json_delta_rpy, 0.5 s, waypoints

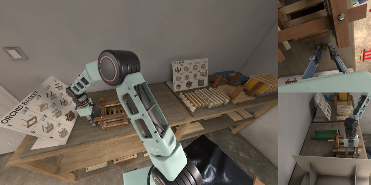R 441 351 51, 0 0 -100, -100 -1 0, 28. Base. Camera 3 116 630, 75 -17 -64, -22 -98 0

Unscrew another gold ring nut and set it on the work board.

{"arm": {"position": {"x": 0.4, "y": 0.2, "z": 30.7}, "rotation": {"roll": 0.0, "pitch": 0.0, "yaw": -1.5}, "grip": 0.22}}
